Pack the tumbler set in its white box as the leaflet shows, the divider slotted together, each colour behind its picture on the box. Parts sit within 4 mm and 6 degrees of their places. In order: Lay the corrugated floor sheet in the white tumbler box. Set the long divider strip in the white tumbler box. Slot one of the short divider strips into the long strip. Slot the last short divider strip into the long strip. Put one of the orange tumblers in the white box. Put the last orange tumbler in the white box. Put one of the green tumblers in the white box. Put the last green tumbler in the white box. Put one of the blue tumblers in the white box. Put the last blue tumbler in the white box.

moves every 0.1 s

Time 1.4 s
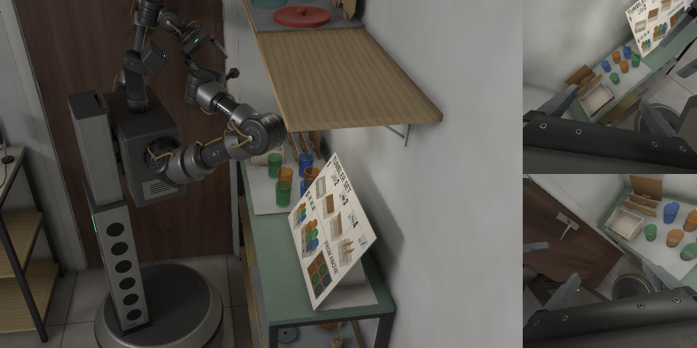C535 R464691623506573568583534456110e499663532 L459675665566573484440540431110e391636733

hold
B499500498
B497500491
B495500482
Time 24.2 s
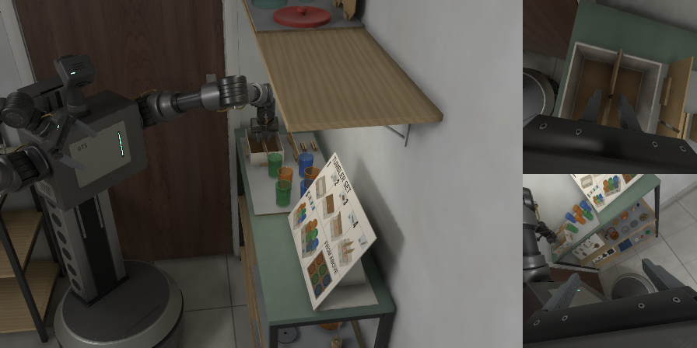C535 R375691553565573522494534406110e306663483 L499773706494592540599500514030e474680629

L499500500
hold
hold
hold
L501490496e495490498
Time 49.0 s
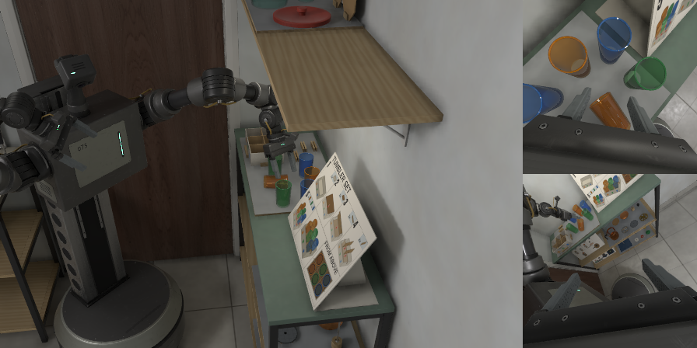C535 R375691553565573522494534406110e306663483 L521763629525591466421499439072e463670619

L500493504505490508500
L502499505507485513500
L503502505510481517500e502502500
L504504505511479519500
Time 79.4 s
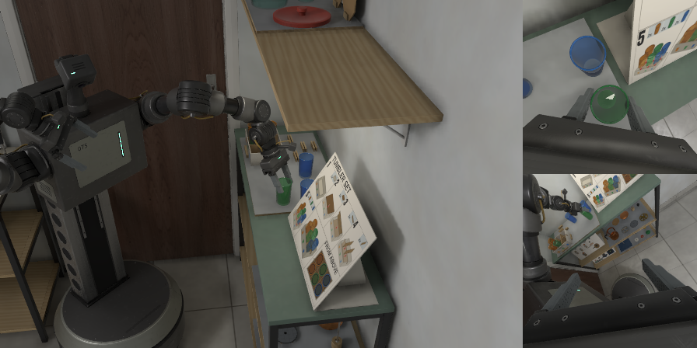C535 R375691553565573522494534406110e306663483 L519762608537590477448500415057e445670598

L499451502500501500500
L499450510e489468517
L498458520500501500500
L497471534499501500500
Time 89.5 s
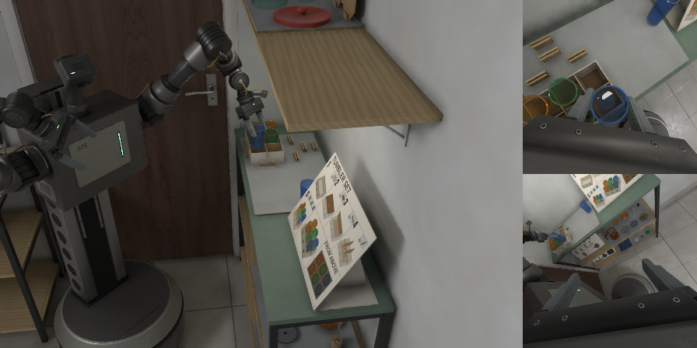C535 R375691553565573522494534406110e306663483 L496750679536589472439500421057e458646655

L500525501
L500528501
L500525500
L500519500
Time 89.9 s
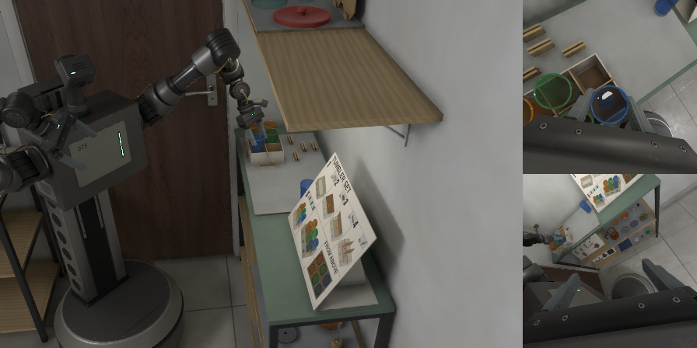C535 R375691553565573522494534406110e306663483 L496760679536589472439499420057e465653658

L499512500
L499507500500500500510
L500503500500500500509
L500501500
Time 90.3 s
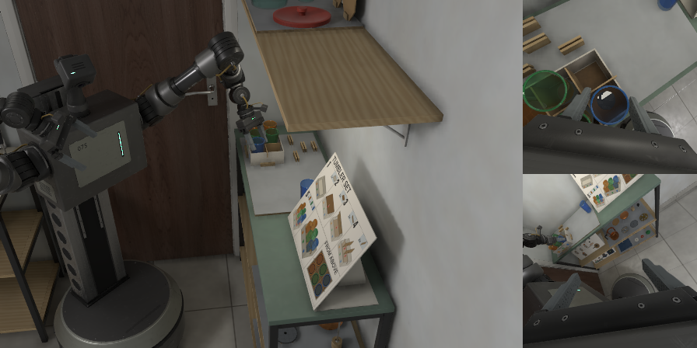C535 R375691553565573522494534406110e306663483 L496764679536589472439500420067e467656659

hold
hold
hold
L496491503
L493482505
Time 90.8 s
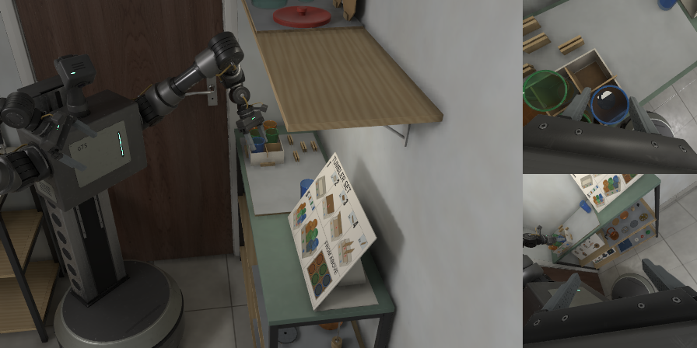C535 R375691553565573522494534406110e306663483 L496763680536589472439499421066e467655659

L494478503
L497481498500500500514
L506486487500501500500e490491486
L515491476500502500500e493496477
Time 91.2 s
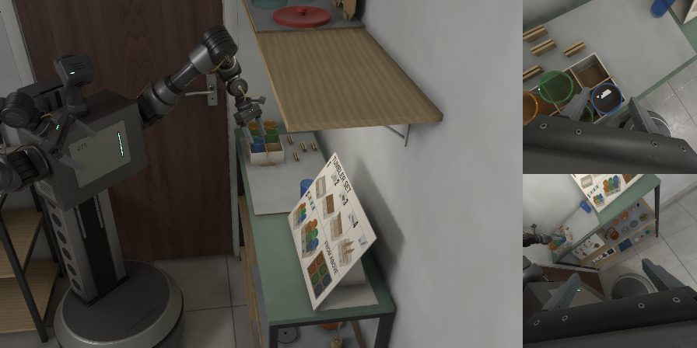C535 R375691553565573522494534406110e306663483 L494756680536589472439500421069e462650656

L523494464500503500500e496501468
L527494457500504500500e496504462
L529495454500504500500e496506463
L529496453500504499500
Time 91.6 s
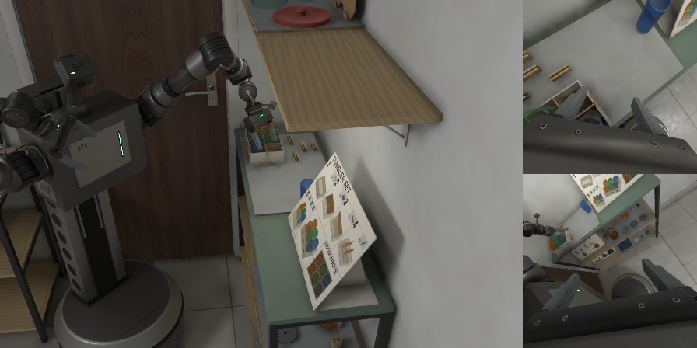C535 R375691553565573522494534406110e306663483 L505753662534589470435499424080e460651642

L529496454500504499500
L530495454499504499500
L530495454499504500500
L529495454500504499500e497509480
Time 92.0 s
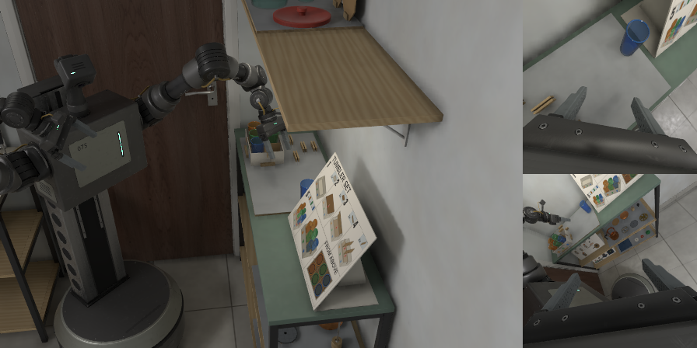C535 R375691553565573522494534406110e306663483 L516752646533589468431499427080e459655630

L529496454500504499500e498509482
L529496454499503499500e501510486
L529496456499503499500e503511489
L527497460500503499500
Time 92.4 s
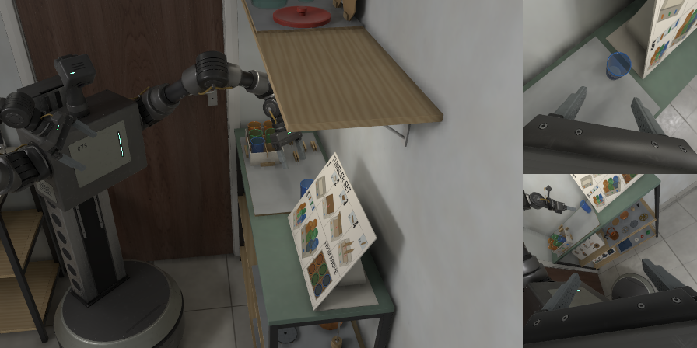C535 R375691553565573522494534406110e306663483 L529750624532588466427500431080e459660623

L521501469500503499500
L515506477
L509507488
L505506495
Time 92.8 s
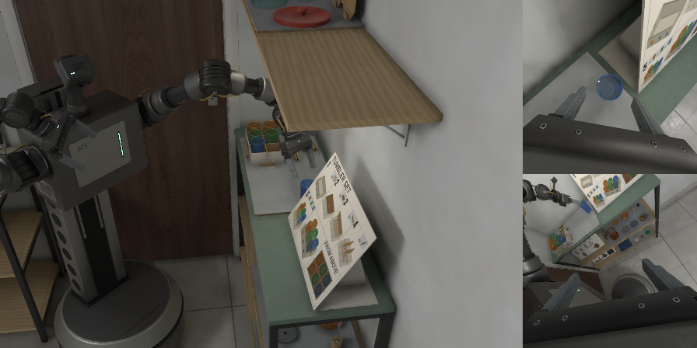C535 R375691553565573522494534406110e306663483 L536752614531588465425500433080e461665621

L502503500
hold
hold
hold
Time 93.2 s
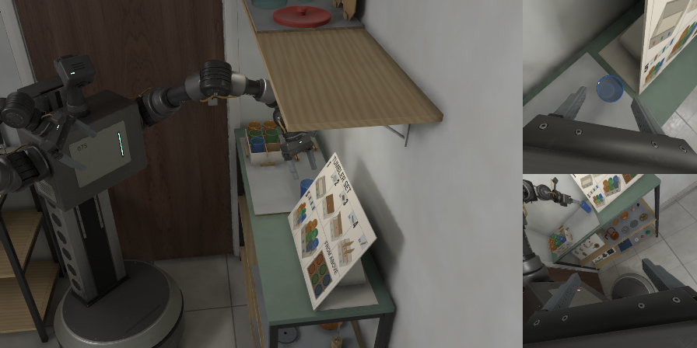C535 R375691553565573522494534406110e306663483 L537752614531588465426500433080e462665621

L503509496
L506519492500501500500
L509528489
L510528489
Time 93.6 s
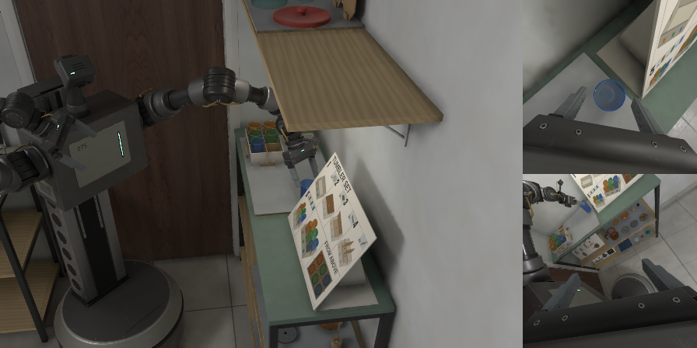C535 R375691553565573522494534406110e306663483 L539761610531588465425500434080e464670620

L507522492
L504512495
L501505498
hold
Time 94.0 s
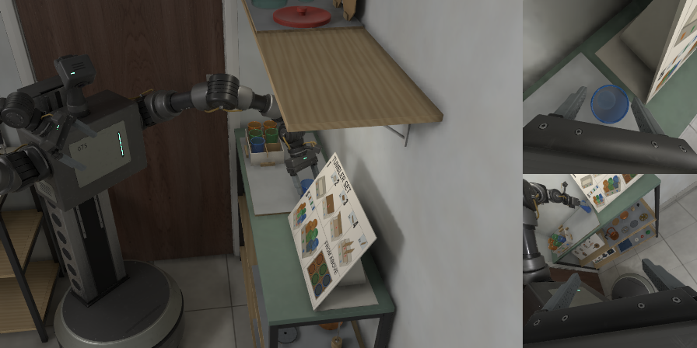C535 R375691553565573522494534406110e306663483 L541765609531588465425500434080e467675619

hold
L500500500500500500472
hold
hold
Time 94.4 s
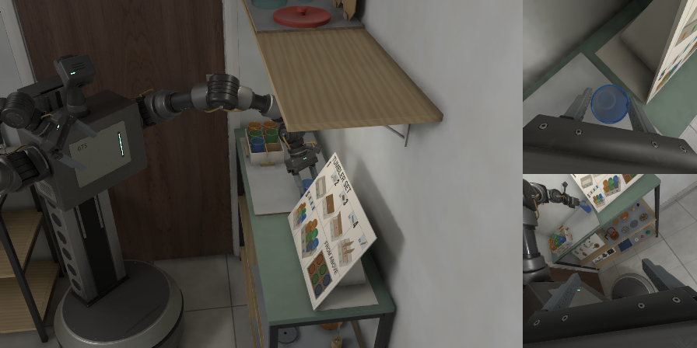C535 R375691553565573522494534406110e306663483 L541766609531588465425500434057e467676619

hold
hold
hold
L500500500500500500495
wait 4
L500489500
L500476501499499500500
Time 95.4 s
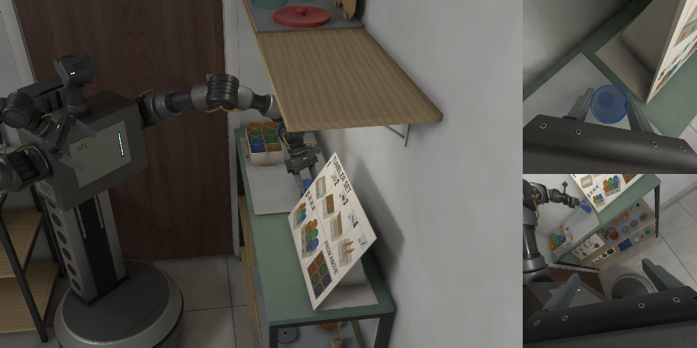C535 R375691553565573522494534406110e306663483 L541765609531588465425500434057e466675619

L498463505e490474509
L494457513500498500500
L489463527500497500500
L485476538500497500500
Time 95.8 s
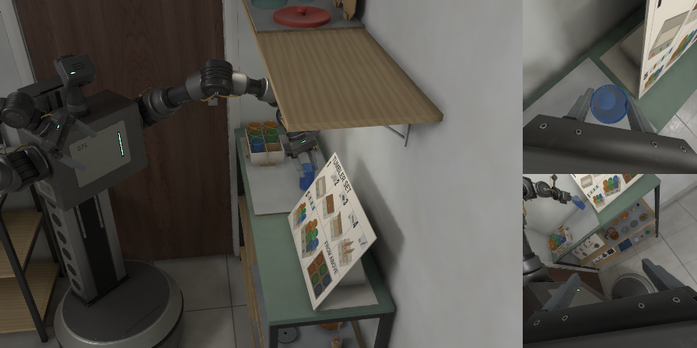C535 R375691553565573522494534406110e306663483 L539749614532588465427500432057e462664622

L482489547500497500500
L480497553500497501500
L479500555500496501500
L479500555500496501500e501487525
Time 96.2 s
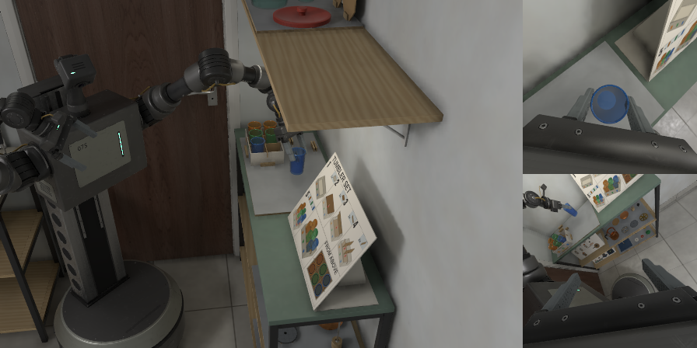C535 R375691553565573522494534406110e306663483 L531746634534588467430500428057e460658629

L478500556501496500500e501488528
L478500556500497500500
L479500555500497500500
L479500555500496501500
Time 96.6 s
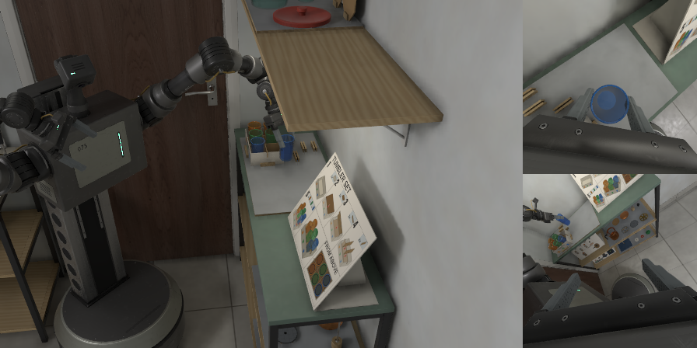C535 R375691553565573522494534406110e306663483 L522746657536588468434500425057e461653641

L479500552500496501500
L480501549501497500500
L484502540501497500500
L488504530e502498523
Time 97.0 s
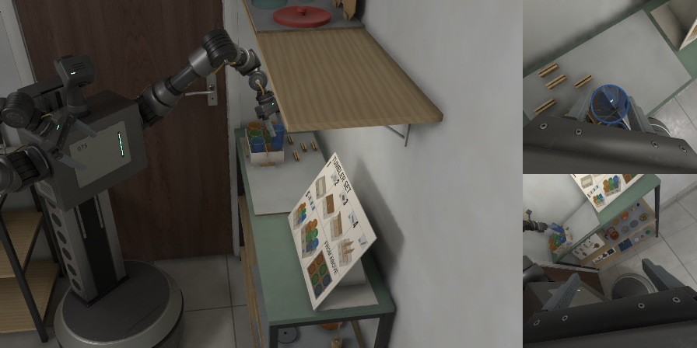C535 R375691553565573522494534406110e306663483 L515746675537588470437500422057e463651654

L494505517500498500500
L498506507
hold
hold
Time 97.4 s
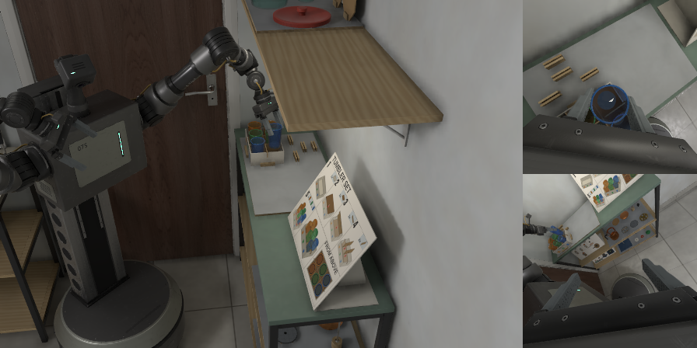C535 R375691553565573522494534406110e306663483 L513749682537588471439500421057e463652658

hold
hold
L500507501
L500516501
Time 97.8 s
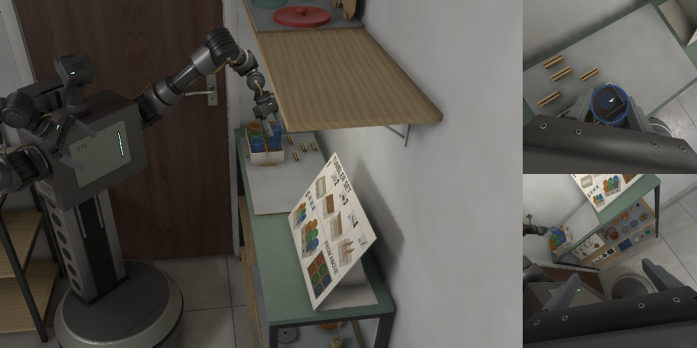C535 R375691553565573522494534406110e306663483 L513750682538588471439500421057e464652658

L500525501
L500528501
L500525500
L499519500
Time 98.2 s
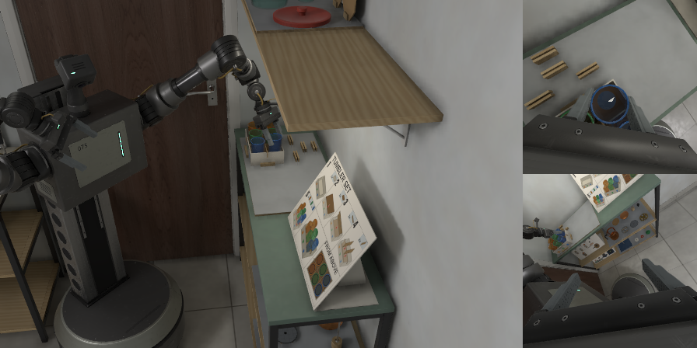C535 R375691553565573522494534406110e306663483 L513761682538588471439500421057e470659659

L499511500
L499507500500500500510
L500503500500500500509
hold
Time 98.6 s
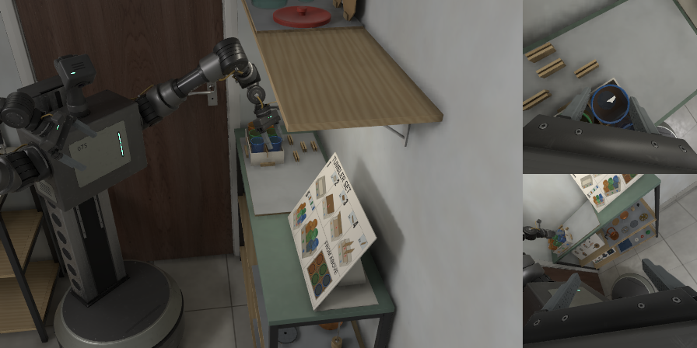C535 R375691553565573522494534406110e306663483 L513764682538588471439500421067e471661660

hold
hold
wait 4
L496492503
L492483506
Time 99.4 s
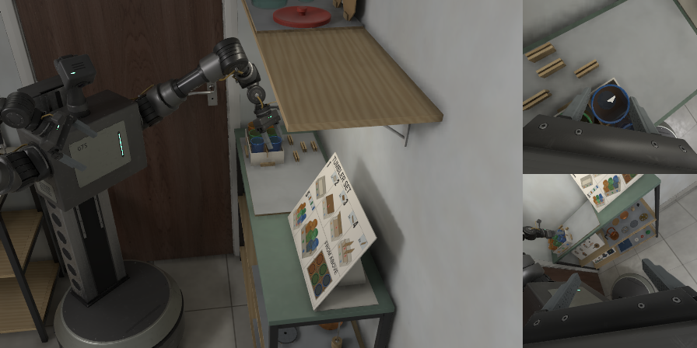C535 R375691553565573522494534406110e306663483 L512763682537588471439500421066e471661660

L486474510
L480471513500500500540
L472474518500500500540e480476513
L464479523500500500540
